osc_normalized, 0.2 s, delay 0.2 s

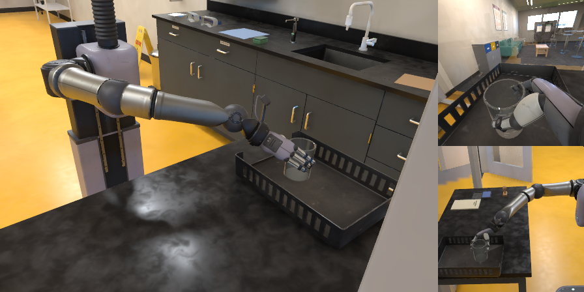R 656 243 75, 8 78 -62, 99 -11 0, 66, tips 13 4 105, 17 84 106, 4 80 105, -10 78 102. Camera 1108 -398 533, -67 55 -50, 62 79 3

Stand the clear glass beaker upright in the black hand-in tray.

[-0.003, -0.004, -0.026, 0.000, 0.000, 0.000, -0.26, 0.000, 0.000, 0.000, 0.000, 0.000, 0.000, 0.000, 0.000, 0.000, 0.000, 0.000, 0.000]
